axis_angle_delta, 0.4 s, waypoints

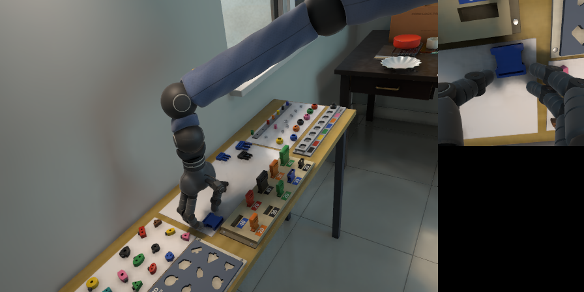R 809 -119 31, 2 0 -100, 22 97 1, 50, tips 0 -37 176, 15 36 178, -15 36 178. Base. Camera 304 387 691, 53 -66 -53, -83 -54 -16

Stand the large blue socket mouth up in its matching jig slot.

position: 0.0 0.0 -0.9; rotation: 0.35 -0.90 0.25 0.2; gripper: 5.0; thumb: 0.0 0.0 0.0; index: 0.0 -0.1 0.0; middle: 0.0 0.0 -0.1
base: 0.0 0.0 0.0
